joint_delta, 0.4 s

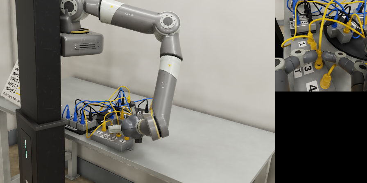R joints 46 94 -33 93 -90 -111 100, 181 -182 73, 8 93 -36, 100 -8 0, 6, tips 0 -19 159, 30 95 176, 0 11 162, -30 94 177. Torso joints 977. Base. Camera -589 -1224 636, 61 74 -30, 78 -62 6

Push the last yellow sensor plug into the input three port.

R507511503482501502505494t500516490i500500500m500475483r500501499 B500500500
